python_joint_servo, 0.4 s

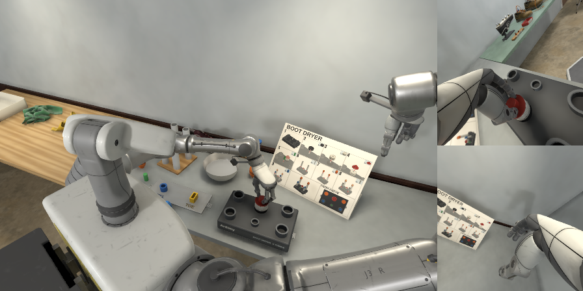R joints 94 68 -64 76 -99 80 -145, 720 -292 519, 0 0 -100, 100 -8 0, 69, tips 12 8 134, 26 93 135, 7 94 135, -11 43 71. L joints 57 37 -56 93 90 -66 -42, 623 42 131, 0 0 -100, 13 99 0, 19, tips 16 -34 133, 26 -68 135, 7 -69 135, -11 -47 60. Torso joints 760. Base. Camera -64 -377 993, 58 55 -60, 69 -73 -1
right.servo_j([1.648, 1.191, -1.125, 1.334, -1.735, 1.392, -2.539])
right.gripper.move(0.069)
right.move_thumb(0.012, 0.008, 0.134)
right.move_index(0.026, 0.093, 0.135)
right.move_middle(0.007, 0.094, 0.135)
right.move_ring(-0.011, 0.043, 0.071)
left.servo_j([0.990, 0.640, -0.984, 1.618, 1.578, -1.151, -0.726])
left.gripper.move(0.019)
left.move_thumb(0.016, -0.034, 0.133)
left.move_index(0.026, -0.068, 0.135)
left.move_middle(0.007, -0.069, 0.135)
left.move_ring(-0.011, -0.047, 0.060)
torso.move(0.760)
base.move(0.000, 0.000, 0.000)

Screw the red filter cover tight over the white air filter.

right.servo_j([1.649, 1.191, -1.125, 1.333, -1.734, 1.393, -2.540])
right.gripper.move(0.070)
right.move_index(0.026, 0.094, 0.135)
right.move_middle(0.007, 0.093, 0.135)
left.servo_j([1.174, 0.408, -1.018, 1.157, 1.827, -1.686, -1.674])
left.gripper.move(0.004)
left.move_thumb(0.011, -0.056, 0.125)
left.move_index(0.024, -0.058, 0.132)
left.move_middle(0.007, -0.058, 0.130)
